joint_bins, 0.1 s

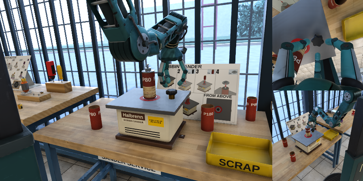R joints -9 22 87 29 -81 134, 530 126 962, 0 0 -100, -54 -84 0, 51, tips 0 -34 152, 30 17 152, -30 17 152. Torso joints 812. Base. Camera -119 -387 1168, 64 72 -27, 73 -68 -8

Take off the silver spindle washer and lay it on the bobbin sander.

128 132 139 128 115 135 71 128 128 128 131 130 128 129 128 128 128 128 128 128
